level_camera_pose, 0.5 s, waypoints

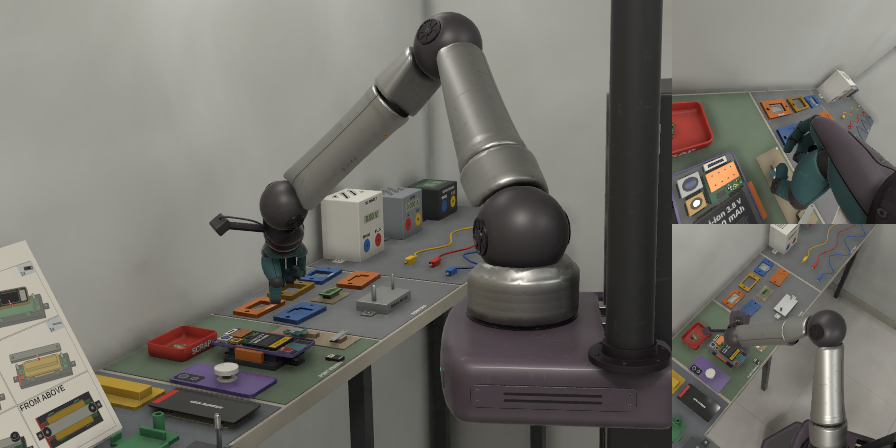R -128 565 1779, -4 99 9, -8 -10 99, 8, tips 18 31 106, 18 64 108, 7 43 74, -10 41 66, -21 39 59. Camera 638, -1 24 97, 100 4 0
R468641695496599509492490599008t500500500i500500500m500500500r500500500l500500500

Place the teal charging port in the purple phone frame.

R478649696503600504547495588007t500500501
